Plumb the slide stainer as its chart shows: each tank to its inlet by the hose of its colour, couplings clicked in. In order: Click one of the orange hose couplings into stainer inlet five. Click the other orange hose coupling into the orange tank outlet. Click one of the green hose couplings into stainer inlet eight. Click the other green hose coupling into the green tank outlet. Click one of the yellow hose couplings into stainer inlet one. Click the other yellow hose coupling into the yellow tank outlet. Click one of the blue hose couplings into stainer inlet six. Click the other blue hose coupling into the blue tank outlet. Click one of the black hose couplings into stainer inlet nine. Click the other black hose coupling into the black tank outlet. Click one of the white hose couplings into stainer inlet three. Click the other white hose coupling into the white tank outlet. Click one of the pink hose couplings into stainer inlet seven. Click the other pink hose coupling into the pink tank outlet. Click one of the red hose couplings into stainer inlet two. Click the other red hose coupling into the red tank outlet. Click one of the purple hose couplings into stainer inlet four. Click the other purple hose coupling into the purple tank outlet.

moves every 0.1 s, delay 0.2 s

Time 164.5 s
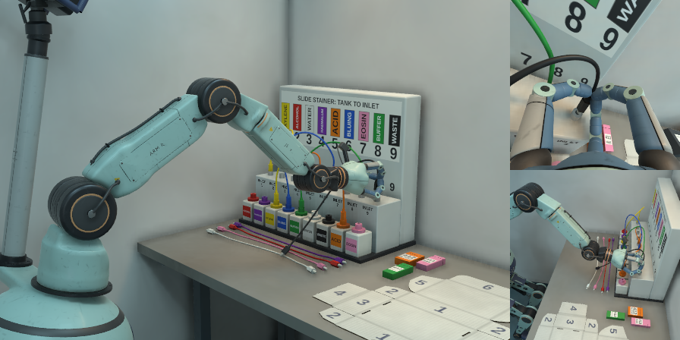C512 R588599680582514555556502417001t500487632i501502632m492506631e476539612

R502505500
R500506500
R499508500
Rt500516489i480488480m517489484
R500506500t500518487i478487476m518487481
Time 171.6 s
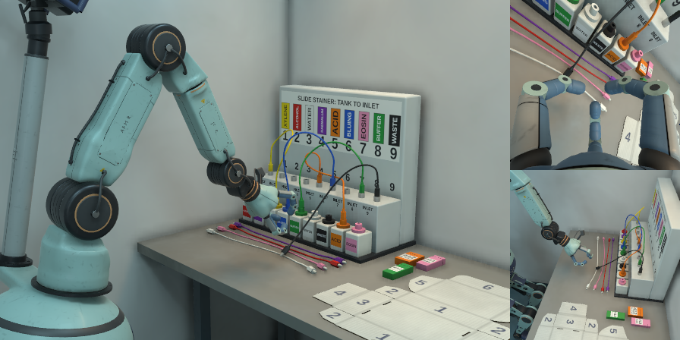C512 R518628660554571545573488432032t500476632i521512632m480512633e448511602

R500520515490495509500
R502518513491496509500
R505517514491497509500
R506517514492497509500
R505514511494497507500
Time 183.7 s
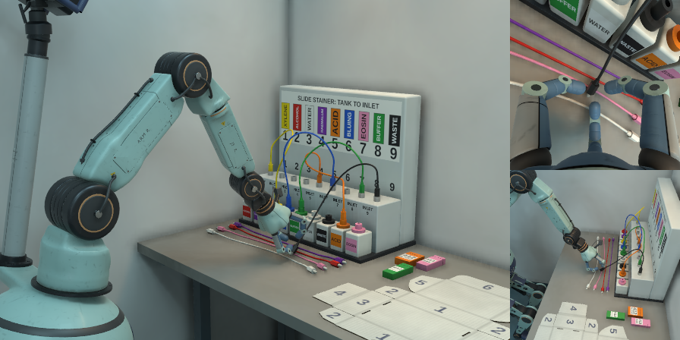C512 R527644674549578539565497424031t500476632i521512633m479512632e459525615

R511505506498496499500t500507500i495497500m505497500
R508507505499498499500t500502500i499500500m501500500
R506507504t500504499i495498498m504498498
Rt500504500i495498500m504498500
R501501501t500503500i496498500
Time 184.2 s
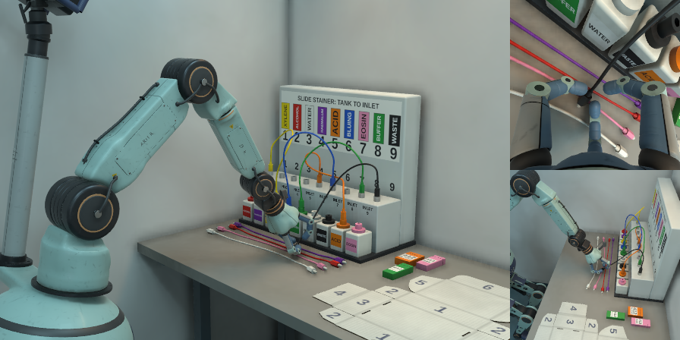C512 R532647677548579539571491430026t500480632i518511632m481511632e463529617

Rt500503501i497498501
Rt500503500i496497500m504498500
Rt500504500i496497500m504498500
Rt500504500i496497500m504498500
Rt500499500i496497500m499500500
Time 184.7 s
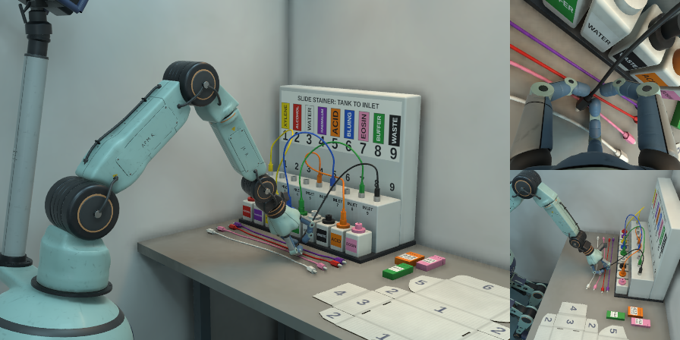C512 R533647677548578539571491430015t500484633i513507633m486508632e463529618

Ri495497500
Ri495497499
Ri495497499
Ri495497499
Ri495497500
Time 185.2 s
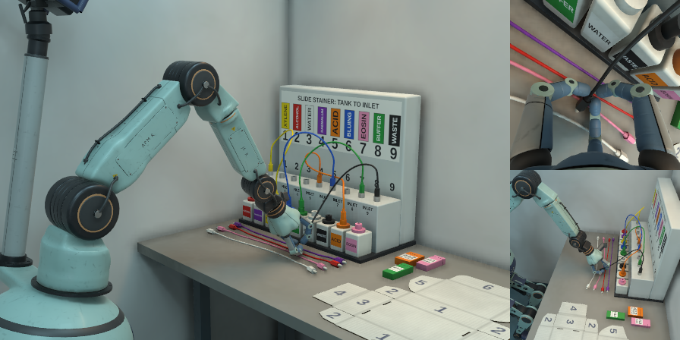C512 R533647677548578539571491430012t500484633i508504633m486508633e463529618

Ri495497499
Ri496498499
Rt500505497i495497495m505497497
Rt500508495i491495491m509495494
Rt500510494i489494489m511494492
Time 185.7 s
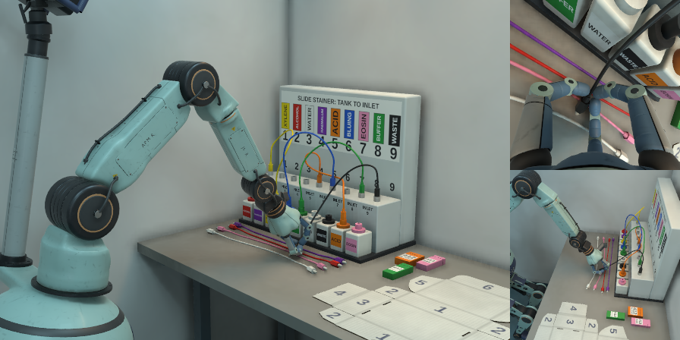C512 R533647677548578539571491430009t500483633i504502634m486508633e463529618

Rt500508496i491494492m506496496
Rt500504498i494496496m501499500
Rt500503499i495497497
hold
Rt500504498i494496496
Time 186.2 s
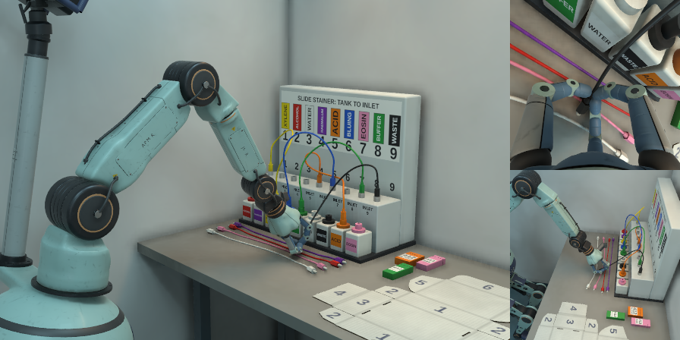C512 R533647677548578539571491430003t500486632i504502633m491506630e463529618

R500499500t500505497i493495494m502498498
R498494499501501499500t500508495i489493491m506496496
R497487498503501496500t500509495i488492490m507495495
R497475496506502493500
R498465495509503490500t500509495
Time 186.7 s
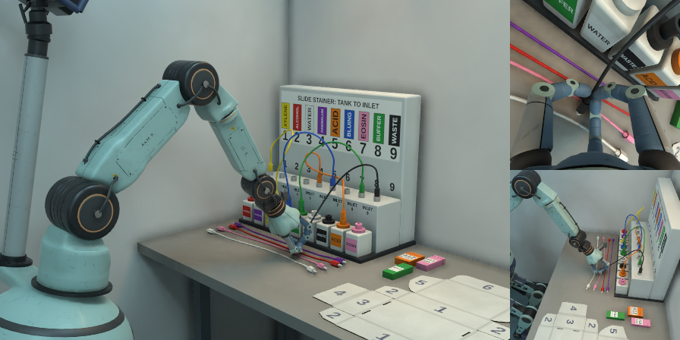C512 R532645677550577540570491429003t500486632i504502633m491506630e462527617

R504455497514504487500m507495495
R512449500517504485500
R520451504519504484500t500510494i486492489m508494494
R525459510520503485500t500512492i484490486m510493491
R530475516519501487500t500514491i482489483m512492488
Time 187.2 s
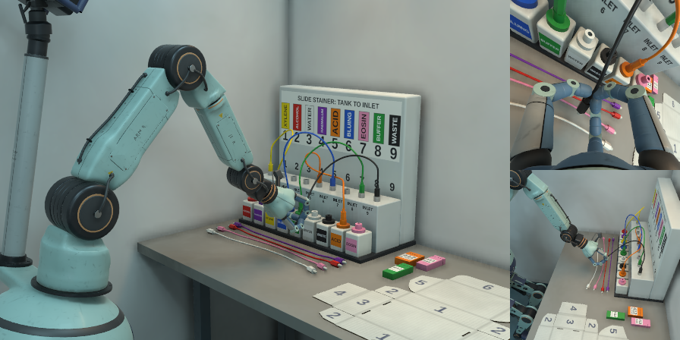C512 R537619677569549553563494422002t500486632i504502633m492506631e455519610

R531490520516500489500t500515489i480488480m514491486
R528501521514499491500t500517488i478487478m516489484
R523506518512499493500t500518486i476486475m518488481
R517507513508499495500t500500501i500499500m502498502
R510505508505499496500
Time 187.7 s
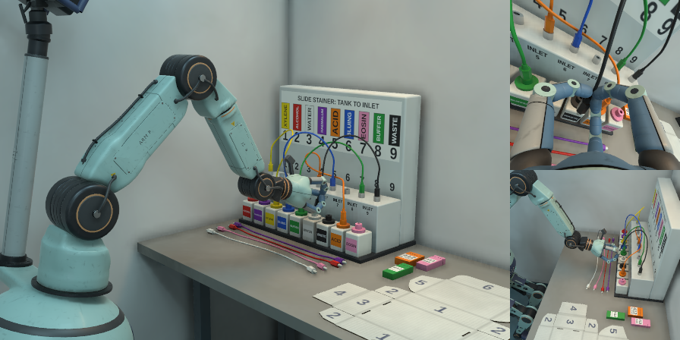C512 R551612686576520562563504422001t500487632i504502632m493505631e465530616

R504502504503500498500m502497501
Rt500501499m504496499
Rm505496499
Rm505496499
R501501500500500499500m506496499
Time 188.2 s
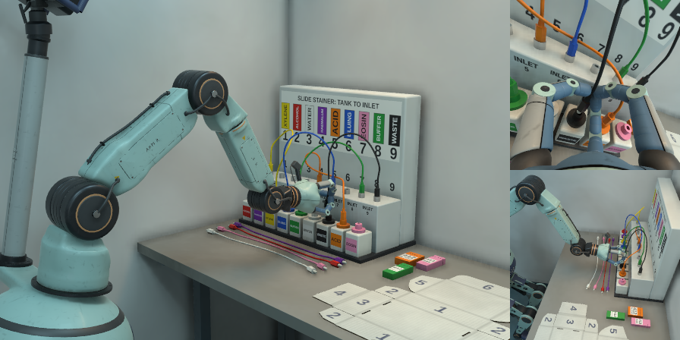C512 R554613689576513564563507423004t500485634i505503634m493505634e468535618

R500502499502500495500m506496498
R499503498503500491500t500508495i490495492m508494492
R499503497503500492500t500513492i483492486m514491486
R500504498502500494500t500512492m513492487
R502504500i485493488m512492489
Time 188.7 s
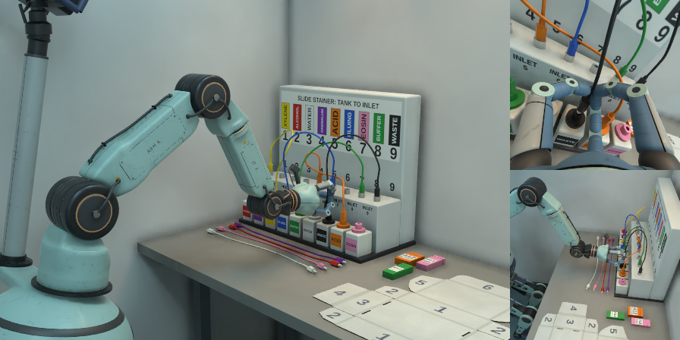C512 R554614688577505564564504423002t500485633i507502634m496503634e470539620

R503505501
R502504501i484493487m513492488
R501504500t500511493m513491488
R500506500i483492486m514491487
R500509500t500512492
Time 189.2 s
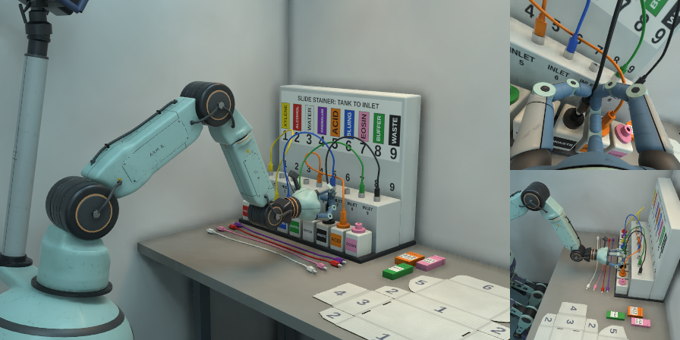C512 R555616688577501564564502423001t500486633i506502634m496503633e472542621

R499508500500500500500t500514491i481491483m516490484
Rt500515489i479489480m518488481
Rt500517487i477488477m520487478
Rt500519486i475487474m522486475
R500508500499500501500t500520485i474487472m523485473
